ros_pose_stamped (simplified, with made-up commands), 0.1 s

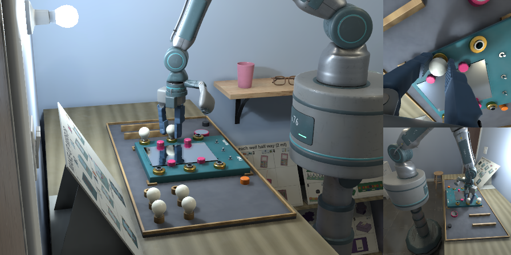R 518 -169 62, 0 0 -100, -74 68 0, 32. Base. Camera 949 1399 663, -28 -90 -34, -96 29 1
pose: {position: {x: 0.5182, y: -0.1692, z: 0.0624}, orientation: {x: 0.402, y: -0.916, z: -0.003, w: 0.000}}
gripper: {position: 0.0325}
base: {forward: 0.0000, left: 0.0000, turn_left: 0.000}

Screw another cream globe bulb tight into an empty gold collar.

pose: {position: {x: 0.5197, y: -0.1689, z: 0.0622}, orientation: {x: 0.367, y: -0.930, z: -0.001, w: 0.000}}
gripper: {position: 0.0295}
